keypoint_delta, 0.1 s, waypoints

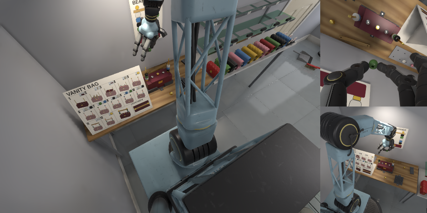R -67 513 729, -12 99 11, -62 1 -79, 17, tips 0 -23 175, 30 94 176, 0 17 177, -30 98 175. Camera 799, 0 86 51, 100 0 0

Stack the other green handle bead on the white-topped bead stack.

R589506494492500487510499510t500513495i500500500m500481492r500500500
